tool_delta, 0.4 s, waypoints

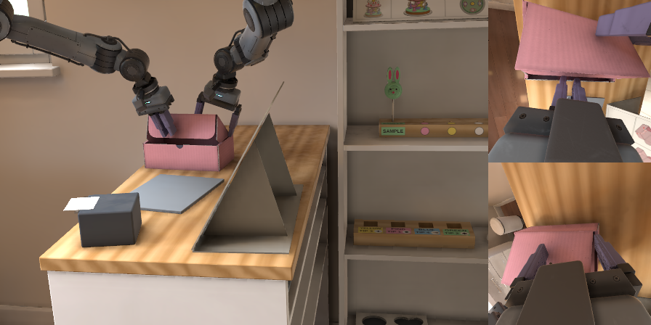R -105 430 1879, -27 93 25, 92 33 -20, 93. L -228 421 1803, 32 91 24, 91 -23 -36, 14. Base. Camera 534, -1 28 96, 100 5 0

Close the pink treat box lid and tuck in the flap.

R494504512490499501501 L491497513500500500516 B500500500
